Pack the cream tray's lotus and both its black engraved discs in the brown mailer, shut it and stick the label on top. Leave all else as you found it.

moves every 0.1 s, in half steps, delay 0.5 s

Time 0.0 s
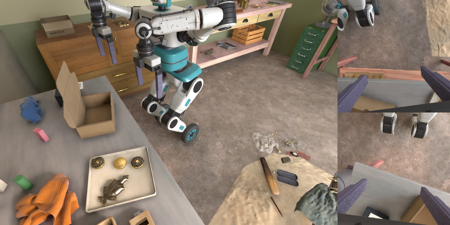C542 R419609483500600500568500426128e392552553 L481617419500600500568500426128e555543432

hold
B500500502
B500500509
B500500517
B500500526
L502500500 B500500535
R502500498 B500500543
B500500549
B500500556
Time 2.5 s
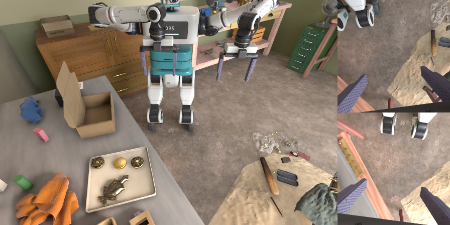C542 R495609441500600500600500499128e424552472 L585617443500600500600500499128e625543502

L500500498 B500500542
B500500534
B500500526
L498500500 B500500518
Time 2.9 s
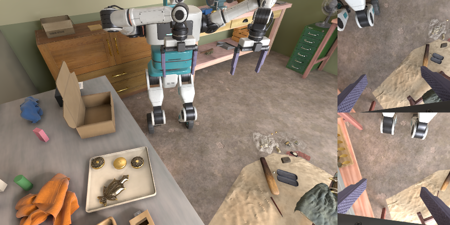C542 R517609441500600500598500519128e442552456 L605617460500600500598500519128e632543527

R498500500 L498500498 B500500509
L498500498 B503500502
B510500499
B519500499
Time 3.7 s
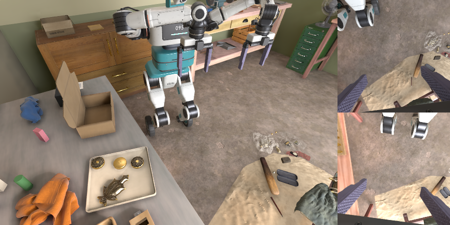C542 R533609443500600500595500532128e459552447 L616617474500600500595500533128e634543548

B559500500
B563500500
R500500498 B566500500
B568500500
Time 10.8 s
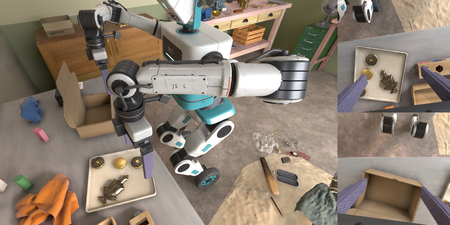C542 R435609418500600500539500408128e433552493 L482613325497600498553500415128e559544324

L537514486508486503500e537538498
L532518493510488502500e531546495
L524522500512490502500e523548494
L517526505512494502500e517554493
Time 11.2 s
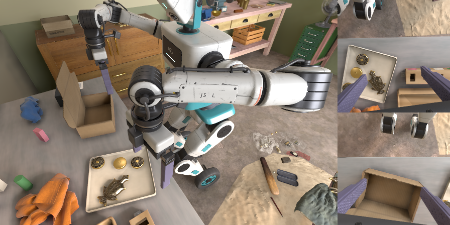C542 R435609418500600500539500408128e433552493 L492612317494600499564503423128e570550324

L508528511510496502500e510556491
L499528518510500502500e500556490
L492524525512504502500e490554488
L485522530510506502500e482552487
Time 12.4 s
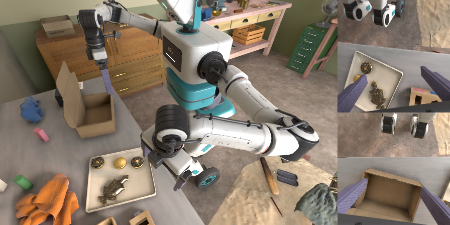C542 R435609418500600500539500408128e433552493 L497625323488597520569523431128e576582318

L464488537492522501500e442490497
L466486533490520500500e443486499
L471484530488518498500e449484500
L474484524488516498500e451480502
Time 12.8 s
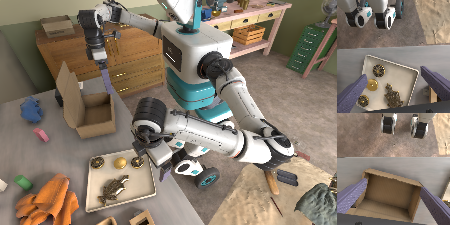C542 R435609418500600500539500408128e433552493 L488626332492597523558523422128e563588316

L478484521488516500500e459480503
L481484517488514500500e465478502
L484486514490512498500e469480503
L486488510490508498500e475482506
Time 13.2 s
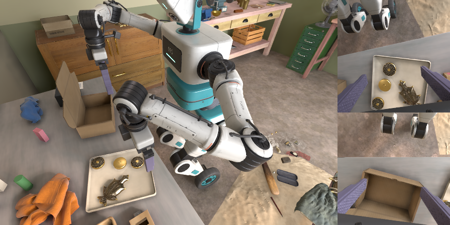C542 R435609418500600500539500408128e433552493 L480623340496598517545517412128e550586315

L491488507492508501500e481480505
L493490505492506499500e485484504
L495492503494504499500
L497496504
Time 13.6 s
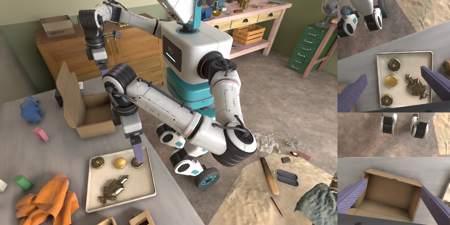C542 R435609418500600500539500408128e433552493 L475620345499600508534508406128e540582315

hold
hold
R491498519500508500500 L498516500500500500489e509498497
R479496541500516500500 L498536500500500500467e515498496
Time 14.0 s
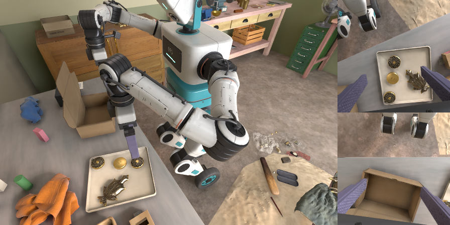C542 R435609418500600500539500408128e433552493 L472617347500600501528501404128e536578316

R465492565498522502500 L500556500e519508495
R456490582498528502500 L500568500500500500460
R451488589498532500500 L500574500500500500464
R451488589498534500500 L500574500502500500474
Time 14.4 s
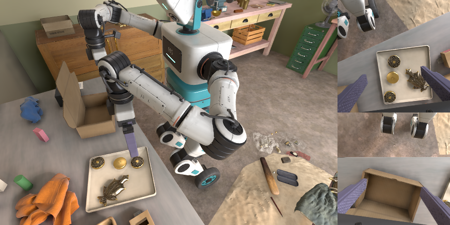C542 R435609418500600500539500408128e433552493 L472616347500600500528500404128e535577317

R453488588500534500500 L500560500
R453488590500532502500 L500542500500500502500
R451488589500532502500e521504572 L500522500
R451488589500534500500
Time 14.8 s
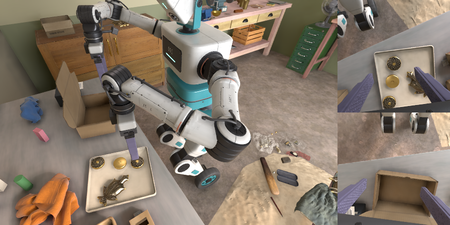C542 R428607431499600499524499403128e432552506 L472628347500600500528500404088e537579316

R453488590498534500500 L500500500
R453490590498532502500
R451488589500532502500
R452488585500532502500
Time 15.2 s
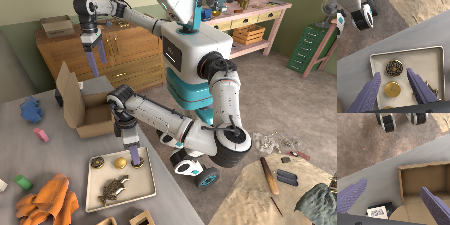C542 R417605451498600497499497400128e434555524 L472641347500600501527501404062e540584316

R462492571500526502500
R474494550500518502500e513502520
R486496526502510500500e509494510
hold
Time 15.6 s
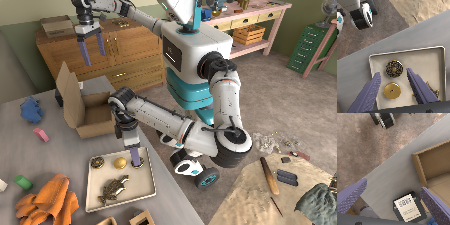C542 R407602470497600496474495404128e439557538 L472642347500600500527500404062e540584316

hold
hold
L500528500
L500552498
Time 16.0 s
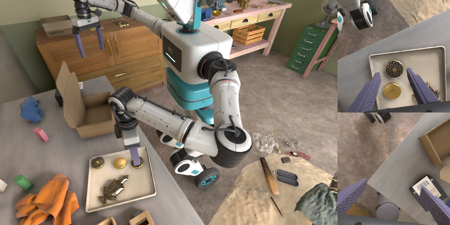C542 R398600486495600495456494411128e443559546 L472642347500600500527500404062e540584316

L500550498
L500534500
L500522500
L500514500
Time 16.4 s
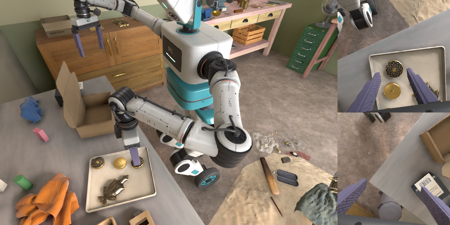C542 R398600487495600496454495411128e443558546 L472642347500600500527500404062e540584316

hold
hold
L500500500500500500496
hold
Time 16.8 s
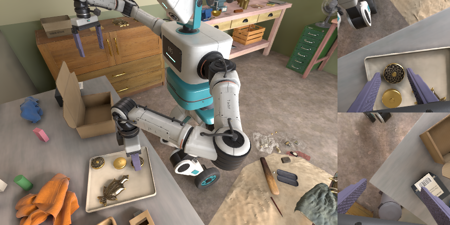C542 R398600487495600497454495411128e443558546 L472651347500600500527500404062e540587316

hold
hold
L500500500500500500496
hold
L500500500500500500496
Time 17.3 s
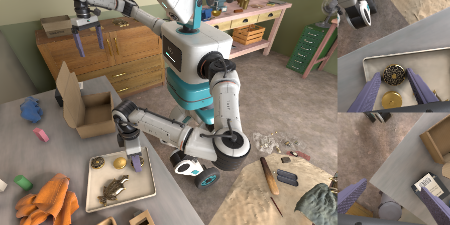C542 R398600487495600496454495411128e443558546 L472653347500600500527500404062e541588316

hold
L500500500500500500496
hold
L500496500500500500496
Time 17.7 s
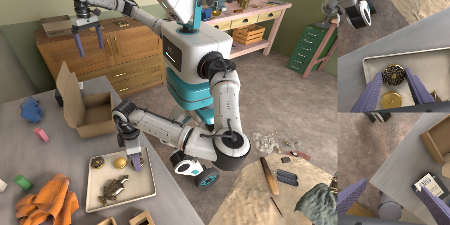C542 R398600487495600496454495411128e443558546 L472653347500600500527500404054e541588316

L500486500
L500470500
L500448500
L500436500
L500456500
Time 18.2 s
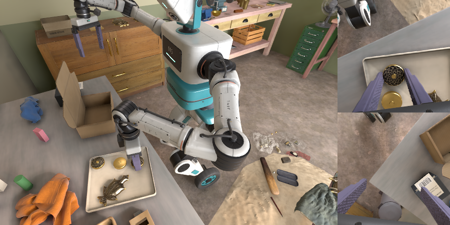C542 R398600487495600496454495411128e443558546 L472653347500600500527500404049e541588316

L500484500
hold
hold
L488488514e481492503
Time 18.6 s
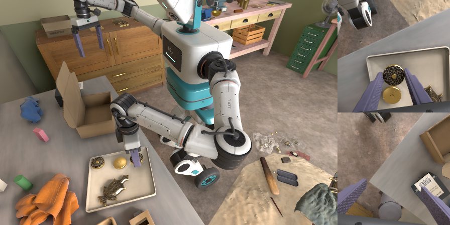C542 R398600487495600497454495411128e443558546 L472645347499600500527500404049e540586316

L472476532e458486507
L457462550e433480515
L445456564
L437462573
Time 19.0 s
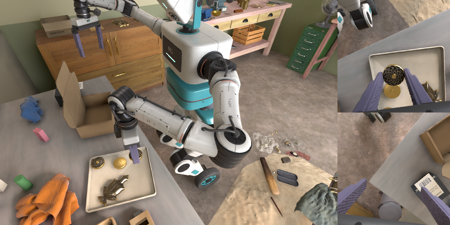C542 R398600487495600497454495411128e443558546 L472641347500600500527500404049e540584316

L434476578
L432488580
L430496580
L430500580
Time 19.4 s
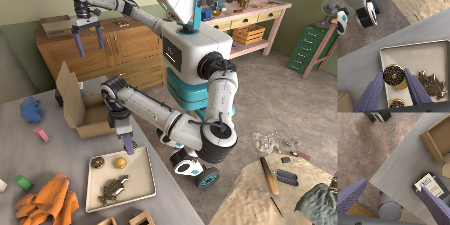C542 R398600487495600497454495411128e443559545 L465635355500600500527500404049e531582317

L430500582
L430498582e427488573
L430500580e435486576
L438512569e448496569
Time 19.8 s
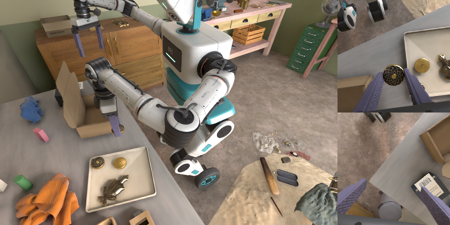C542 R398600487495600497454495411128e443558545 L450630372501600500527500404049e511579326

L448530558e462510557
L466558537e478526535
Re500502500 L485580518e492540513
L495576503e500538500
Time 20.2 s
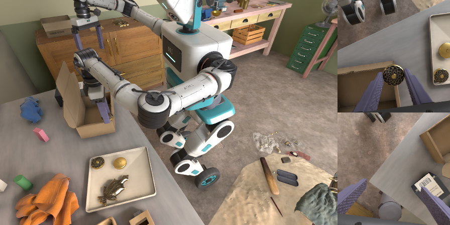C542 R398600487495600497454495411128e443559545 L435630390501600500527500404049e494578341

L500558500
L500542500
L500530500
L500516498
